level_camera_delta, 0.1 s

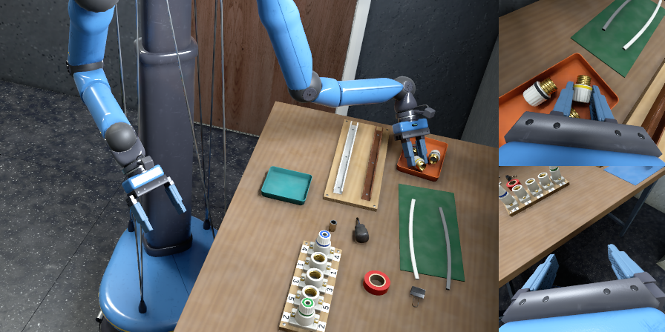R -126 1079 1111, 53 65 -55, -71 -3 -71, 94. L 592 1137 1472, 24 72 -65, -94 0 -35, 33. Base. Camera 1959, 5 63 78, 100 -8 0

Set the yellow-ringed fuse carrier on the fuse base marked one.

R500500500 L500482500500500500467 B500500500
